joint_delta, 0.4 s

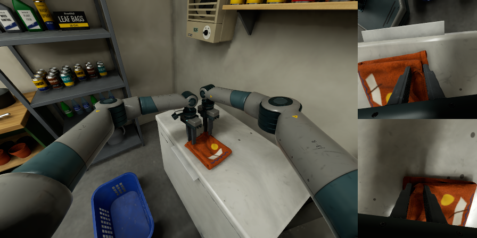R joints 87 5 -105 49 -83 87 90, 730 -81 46, -14 -13 -98, -72 -66 19, 28. L joints 79 16 -88 77 90 -83 13, 643 12 45, -14 -13 -98, 72 67 -19, 28. Torso joints 747. Base. Head 9 40. Camera 142 13 631, 75 11 -65, 15 -99 0

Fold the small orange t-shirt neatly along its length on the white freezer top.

R500501504505495481505510 L506497492494488496501510 B500500500 E500500
